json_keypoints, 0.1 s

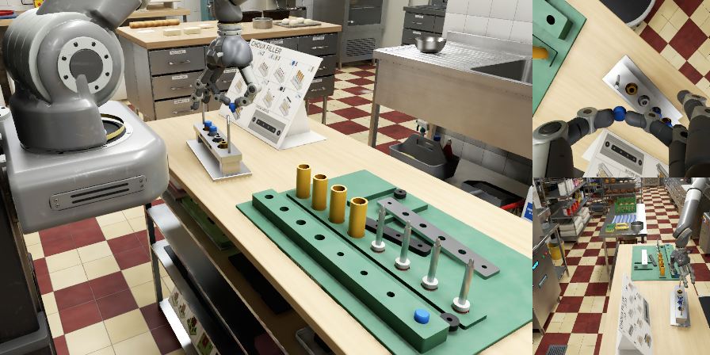R 489 388 1029, 0 -1 -100, -56 83 0, 13, tips 0 -21 158, 30 95 176, 0 15 160, -30 99 175. Base. Camera -19 -650 1375, 46 78 -44, 86 -51 0
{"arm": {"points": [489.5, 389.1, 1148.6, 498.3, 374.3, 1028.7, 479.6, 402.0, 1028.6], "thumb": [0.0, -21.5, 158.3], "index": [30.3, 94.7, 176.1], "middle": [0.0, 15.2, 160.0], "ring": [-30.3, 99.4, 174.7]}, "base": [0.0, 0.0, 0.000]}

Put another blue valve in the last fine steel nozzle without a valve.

{"arm": {"points": [481.1, 434.8, 1119.5, 487.3, 426.8, 999.5, 474.9, 442.5, 999.5], "thumb": [0.0, -16.5, 155.6], "middle": [0.0, 7.6, 156.2], "ring": [-30.3, 99.7, 174.6]}, "base": [0.0, 0.0, 0.001]}
